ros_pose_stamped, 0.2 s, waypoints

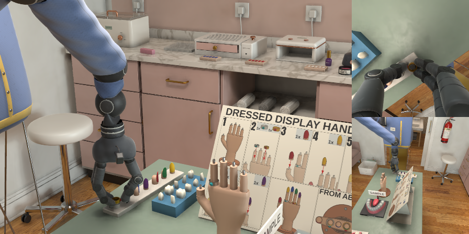R 541 20 45, 0 0 -100, -77 -63 0, 16, tips 0 -19 176, 15 19 178, -15 19 178. Camera 1250 -1059 715, -42 85 -33, 90 43 -3
pose: {position: {x: 0.5406, y: 0.0203, z: 0.0452}, orientation: {x: 0.904, y: -0.429, z: -0.001, w: 0.001}}
gripper: {position: 0.0157}
thumb: {thumb_x: 0.0000, thumb_y: -0.0194, thumb_z: 0.1764}
index: {index_x: 0.0152, index_y: 0.0189, index_z: 0.1783}
middle: {middle_x: -0.0152, middle_y: 0.0187, middle_z: 0.1781}

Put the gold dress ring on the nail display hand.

pose: {position: {x: 0.5406, y: 0.0204, z: 0.0602}, orientation: {x: 0.904, y: -0.429, z: -0.001, w: 0.001}}
gripper: {position: 0.0007}
thumb: {thumb_x: 0.0000, thumb_y: -0.0143, thumb_z: 0.1742}
index: {index_x: 0.0152, index_y: 0.0146, index_z: 0.1771}
middle: {middle_x: -0.0152, middle_y: 0.0146, middle_z: 0.1773}
